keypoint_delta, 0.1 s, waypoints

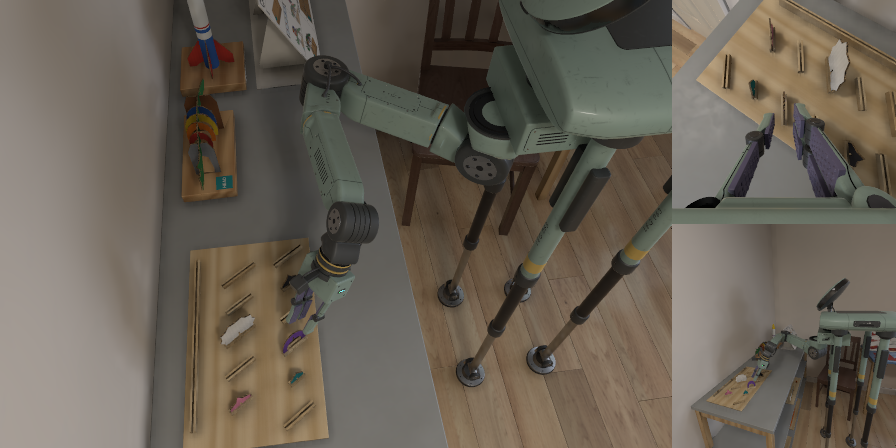R -84 974 418, -38 86 -33, -65 1 76, 24. Base. Camera 1065, -2 84 55, 100 2 0

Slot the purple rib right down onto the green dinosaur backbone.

R500531500500500500500500500 B499500500
